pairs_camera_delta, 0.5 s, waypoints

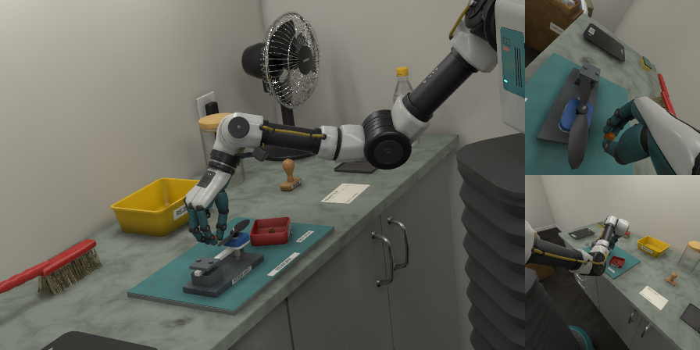R -101 128 1824, 13 94 31, -75 30 -59, 7, tips 16 35 124, 24 56 125, 6 59 126, -10 40 59, -21 40 54. Base. Camera 742, -14 -94 -31

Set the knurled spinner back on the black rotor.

position x=+17 y=-47 z=-45 rotation rx=-2.4 ry=-16.2 rz=-5.7 grip=-7 thumb thumb_x=+0 thumb_y=+12 thumb_z=-4 index index_x=-1 index_y=-5 index_z=-2 middle middle_x=+0 middle_y=-7 middle_z=-3 ring ring_x=+0 ring_y=+1 ring_z=-3 little little_x=+0 little_y=+1 little_z=-2 | base forward=+0 left=+0 turn_left=+0.0
